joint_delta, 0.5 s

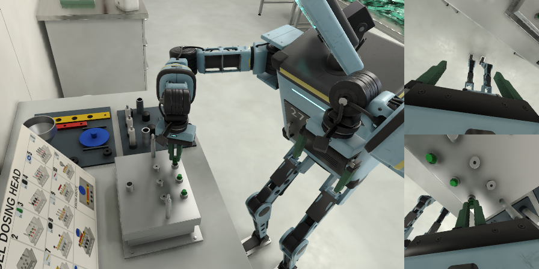R joints 108 37 -77 98 84 -98 15, 523 -180 933, 0 1 -100, 70 -71 -1, 11. L joints 142 45 -81 122 120 -102 82, 361 175 1122, -1 0 -100, 0 -100 0, 110. Torso joints 405. Base. Camera 882 387 1612, -48 -59 -65, -82 57 8

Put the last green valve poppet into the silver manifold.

R495499498499495505500497 B500500500
